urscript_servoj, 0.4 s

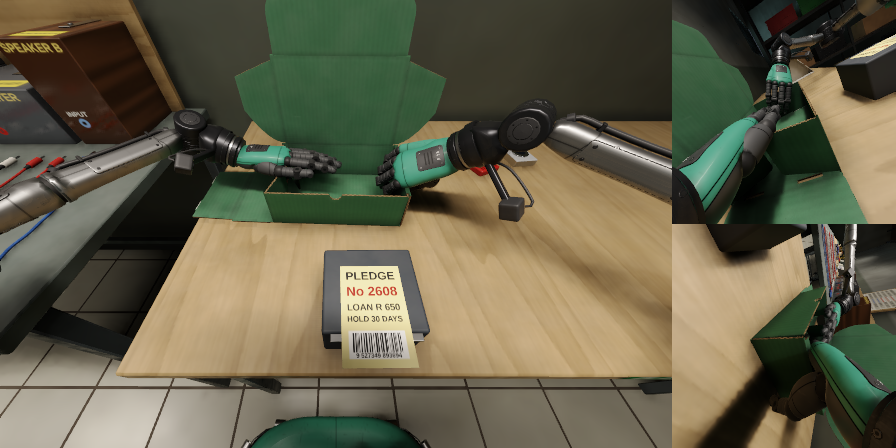R joints 93 60 -72 110 91 -51 -61, 592 -137 29, 56 -1 -83, -8 100 -6, 34, tips 15 22 125, 21 71 125, 4 71 125, -12 72 122, -28 74 109. L joints 95 44 -81 74 144 -64 -70, 590 82 11, -15 -46 -88, -11 89 -45, 27, tips 48 -106 74, 27 -143 97, 4 -153 102, -18 -145 98, -40 -123 85. Torso joints 96. Base. Head 0 30. Camera 229 0 335, 65 0 -76, 0 -100 0
servoj([1.6237, 1.0519, -1.2524, 1.9214, 1.5871, -0.8953, -1.0613]) # right
rq_move(164) # right
set_thumb([0.015, 0.022, 0.125]) # right
set_index([0.021, 0.071, 0.125]) # right
set_middle([0.004, 0.071, 0.125]) # right
set_ring([-0.012, 0.072, 0.122]) # right
set_little([-0.028, 0.074, 0.109]) # right
servoj([1.6631, 0.7665, -1.4182, 1.2982, 2.5128, -1.1227, -1.2193]) # left
rq_move(183) # left
set_thumb([0.048, -0.106, 0.074]) # left
set_index([0.027, -0.143, 0.097]) # left
set_middle([0.004, -0.153, 0.102]) # left
set_ring([-0.018, -0.145, 0.098]) # left
set_little([-0.040, -0.123, 0.085]) # left
set_torso([0.096])
set_base([0.000, 0.000, 0.0000])
set_head([0.0007, 0.5185])

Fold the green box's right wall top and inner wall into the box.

servoj([1.5931, 1.0596, -1.2749, 1.9321, 1.5241, -0.8401, -1.0575]) # right
rq_move(191) # right
set_thumb([0.015, 0.028, 0.125]) # right
set_index([0.021, 0.068, 0.125]) # right
set_middle([0.004, 0.067, 0.125]) # right
set_ring([-0.012, 0.067, 0.122]) # right
set_little([-0.028, 0.069, 0.109]) # right
servoj([1.6363, 0.7458, -1.4233, 1.2569, 2.5295, -1.1426, -1.2314]) # left
rq_move(180) # left
set_thumb([0.050, -0.105, 0.074]) # left
set_ring([-0.018, -0.145, 0.097]) # left
set_little([-0.040, -0.122, 0.086]) # left
set_torso([0.094])
set_base([0.000, 0.000, -0.0003])
